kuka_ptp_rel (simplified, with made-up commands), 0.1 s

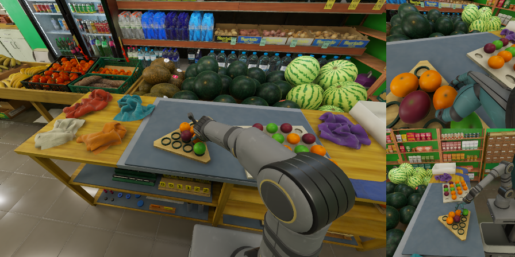R joints -21 11 9 110 -33 34 118, 496 213 62, 22 54 -81, 62 -72 -31, 49, tips 13 8 104, 18 69 105, 3 69 105. Torso joints 381. Base. Camera 21 171 577, 72 10 -69, 14 -99 0

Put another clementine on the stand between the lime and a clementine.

GRIP(49.7)
SET_thumb({thumb_x 0.0, thumb_y -3.0, thumb_z 0.0})
SET_index({index_x 0.0, index_y 2.0, index_z -0.1})
SET_middle({middle_x 0.0, middle_y 1.0, middle_z 0.0})
